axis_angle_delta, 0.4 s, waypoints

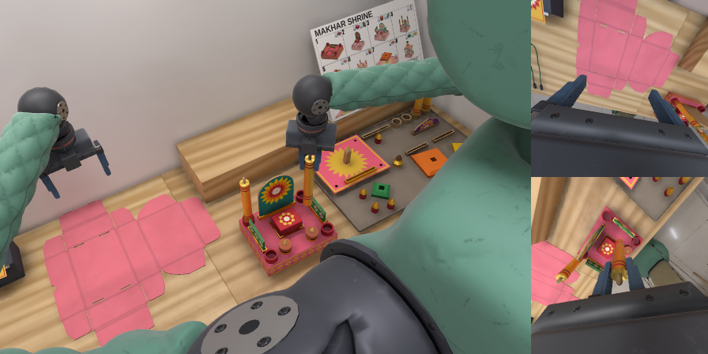R 569 -178 280, 0 0 -100, -70 -71 0, 24. L 809 302 318, 0 0 -100, 0 -100 0, 110. Base. Camera 7 294 1043, 57 -35 -74, -56 -83 -4

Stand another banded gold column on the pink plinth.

right position: -3.9 13.6 -1.9; rotation: 0.09 0.83 0.56 0.1; gripper: 0.1
left position: 0.0 0.2 -0.1; rotation: -1.00 0.00 0.00 0.1
base: 0.0 0.0 0.0
